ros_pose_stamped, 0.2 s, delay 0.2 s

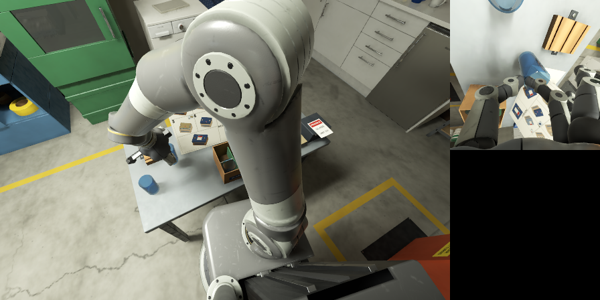R 430 269 151, 27 -15 -95, 90 38 20, 0, tips 0 -12 175, 30 103 173, 0 8 177, -30 102 173. Base. Camera 7 140 773, 52 -13 -84, -24 -97 0
pose: {position: {x: 0.4304, y: 0.2686, z: 0.1506}, orientation: {x: 0.555, y: 0.816, z: 0.017, w: 0.157}}
gripper: {position: 0.0000}
thumb: {thumb_x: 0.0000, thumb_y: -0.0123, thumb_z: 0.1748}
index: {index_x: 0.0303, index_y: 0.1027, index_z: 0.1728}
middle: {middle_x: 0.0000, middle_y: 0.0077, middle_z: 0.1770}
ring: {ring_x: -0.0303, ring_y: 0.1015, ring_z: 0.1728}
base: {forward: 0.0000, left: 0.0000, turn_left: 0.000}

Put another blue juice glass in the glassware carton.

pose: {position: {x: 0.4507, y: 0.2148, z: 0.2250}, orientation: {x: 0.739, y: 0.654, z: -0.018, w: 0.160}}
thumb: {thumb_x: 0.0000, thumb_y: 0.0037, thumb_z: 0.1673}
index: {index_x: 0.0303, index_y: 0.0980, index_z: 0.1753}
middle: {middle_x: 0.0000, middle_y: -0.0180, middle_z: 0.1624}
ring: {ring_x: -0.0303, ring_y: 0.0951, ring_z: 0.1754}
